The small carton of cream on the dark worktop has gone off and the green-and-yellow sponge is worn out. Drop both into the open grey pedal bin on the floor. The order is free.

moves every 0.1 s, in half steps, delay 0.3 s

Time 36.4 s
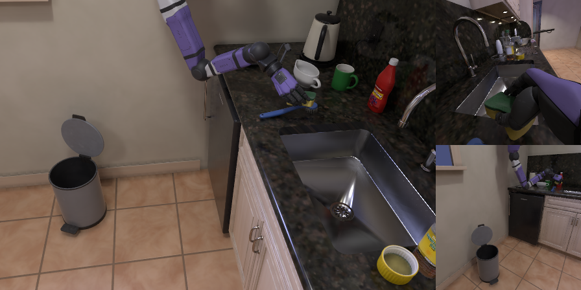C541 R581682529576565498504492400037t516513623i521567623m504564624r487561621l472559608e486699600

R388524479504524496500
R388528485504526496500
R387532486504526496500i500498499
R391534490506528497500
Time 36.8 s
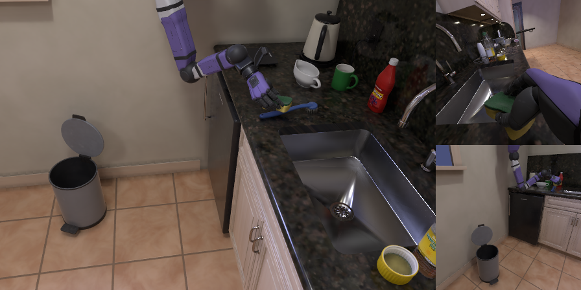C541 R558685524578562487487496401037t516513623i521567623m504564624r487561621l472559608e473703604

R390538492504528499500
R394542496504528499500
R391548499506530500500
R395548500507530501500
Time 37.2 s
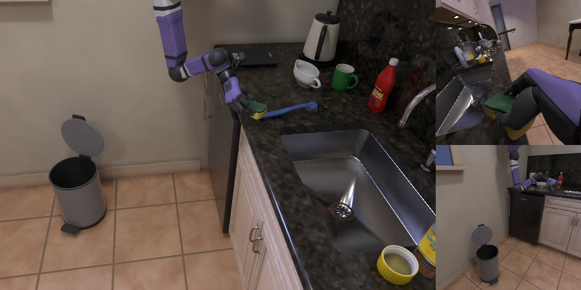C541 R534692521576560475468500405037t515513623i521567623m504564624r487561621l472559608e461706611

R400550504507530501500
R398552506507532501500
R400554510506532503500
R401554511506532503500
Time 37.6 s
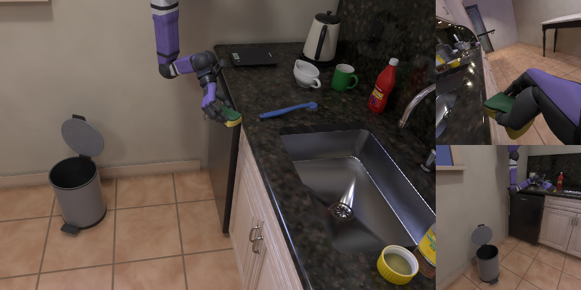C541 R511701520569562462449504414037t515513623i521567623m504564624r487561621l472559608e449707620

R400554516507532504500
R401552517506532506500
R411546516504530504500
R426538514503524503500
